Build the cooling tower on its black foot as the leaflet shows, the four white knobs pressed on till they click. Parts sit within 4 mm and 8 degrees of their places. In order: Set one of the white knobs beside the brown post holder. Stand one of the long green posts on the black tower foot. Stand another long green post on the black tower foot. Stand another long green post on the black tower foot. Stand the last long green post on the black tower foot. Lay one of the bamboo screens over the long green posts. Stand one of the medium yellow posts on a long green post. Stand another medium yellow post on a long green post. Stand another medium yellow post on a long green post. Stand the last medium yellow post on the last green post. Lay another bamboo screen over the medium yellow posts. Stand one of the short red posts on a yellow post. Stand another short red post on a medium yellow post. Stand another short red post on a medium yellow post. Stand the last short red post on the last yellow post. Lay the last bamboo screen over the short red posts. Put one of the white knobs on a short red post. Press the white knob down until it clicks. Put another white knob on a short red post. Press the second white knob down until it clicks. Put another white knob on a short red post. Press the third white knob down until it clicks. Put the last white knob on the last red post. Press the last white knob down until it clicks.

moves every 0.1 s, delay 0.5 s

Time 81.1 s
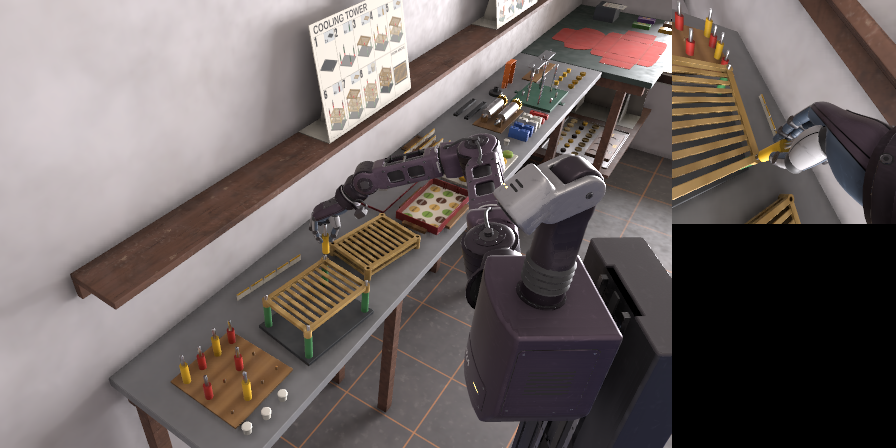C538 R494731533500600499401500511011t513526605i520549605m505550605r492536547l482535543e577662515

hold
R499500498
R498500498
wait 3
R499501499
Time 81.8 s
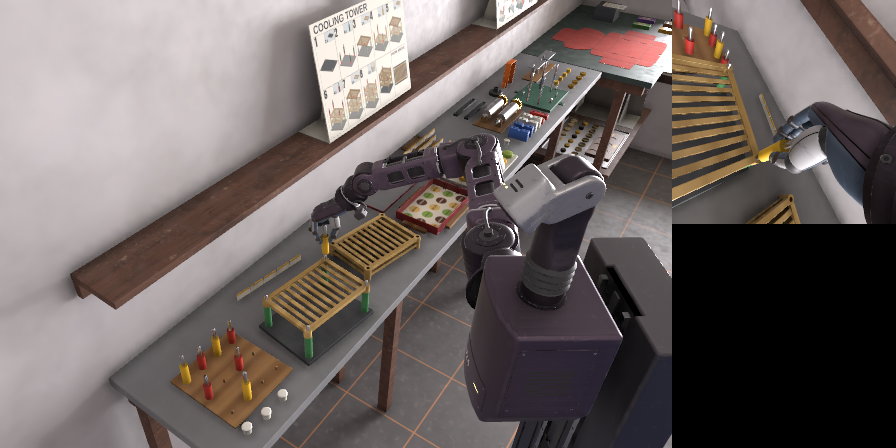C538 R494731533500600500401500511011t513526605i520549605m505550605r492536547l482535543e577662515

R499503499
R499505499
R499505499
R500506499
R500507498
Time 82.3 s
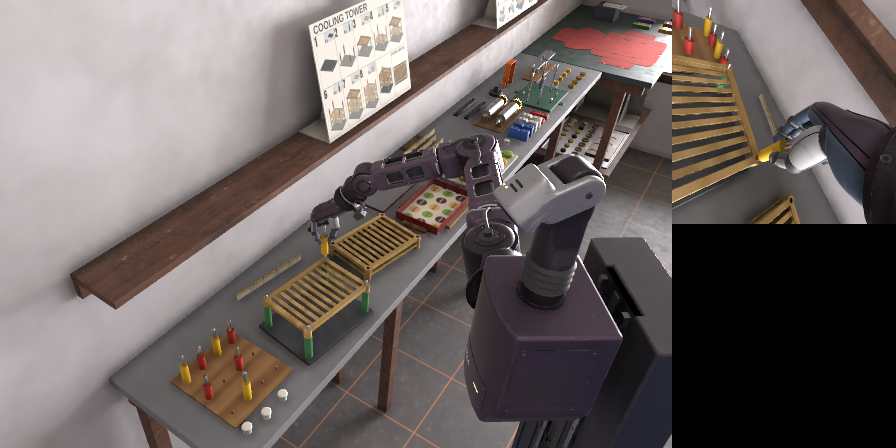C538 R494731533500600500401500511011t513526605i520549605m505550605r492536547l482535543e577662516

R500508498
R499508498
R500506499
hold
